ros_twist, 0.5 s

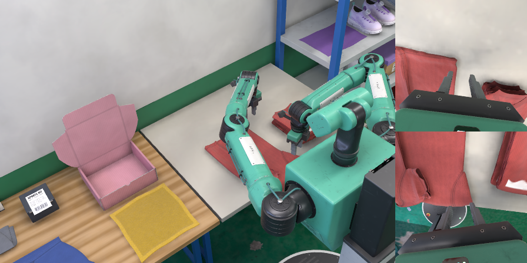R 395 -159 873, 1 0 -100, 31 -95 0, 43. L 700 -152 866, 0 0 -100, 2 -100 0, 40. Base. Camera -503 830 2243, 63 -36 -69, -57 -82 -9

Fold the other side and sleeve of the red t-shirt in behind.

right_twist: {linear: {x: 0.009, y: -0.070, z: -0.110}, angular: {x: 0.01, y: -0.01, z: 0.21}}
right_gripper: {position: 0.043}
left_twist: {linear: {x: -0.007, y: 0.036, z: -0.099}, angular: {x: 0.00, y: 0.00, z: 0.06}}
left_gripper: {position: 0.040}
cmd_vel: {linear: {x: 0.000, y: 0.000}, angular: {z: 0.000}}
